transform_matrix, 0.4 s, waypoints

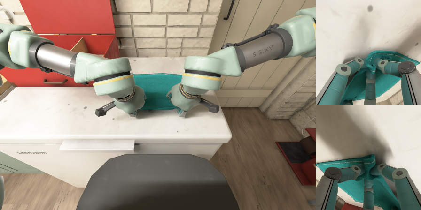R 444 -78 22, 44 6 -90, -48 86 -18, 8, tips 0 -13 144, 9 5 143, -10 6 143. L 434 81 22, 44 -4 -90, 45 88 18, 7, tips 0 17 144, 8 1 146, -10 0 147. Base. Head 0 48. Camera 104 0 400, 67 0 -75, 0 -100 0
right matrix: -0.762 -0.477 0.437 0.444 -0.505 0.861 0.059 -0.078 -0.405 -0.175 -0.897 0.022; gripper: 0.008; thumb: 0.000 -0.013 0.144; index: 0.009 0.005 0.143; middle: -0.010 0.006 0.143
left matrix: -0.778 0.446 0.443 0.434 0.477 0.878 -0.045 0.081 -0.408 0.176 -0.896 0.022; gripper: 0.007; thumb: 0.000 0.017 0.144; index: 0.008 0.001 0.146; middle: -0.010 0.000 0.147
base: 0.000 0.000 0.000
head: 0.001 0.839

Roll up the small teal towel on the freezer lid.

right matrix: -0.835 -0.513 0.201 0.423 -0.510 0.857 0.070 -0.079 -0.208 -0.044 -0.977 0.034; gripper: 0.011; thumb: 0.000 0.006 0.132; index: -0.014 -0.009 0.125; middle: 0.015 -0.009 0.124
left matrix: -0.855 0.475 0.207 0.414 0.476 0.878 -0.047 0.083 -0.204 0.059 -0.977 0.034; gripper: 0.026; thumb: 0.000 0.000 0.134; index: -0.027 0.016 0.117; middle: 0.027 0.015 0.117
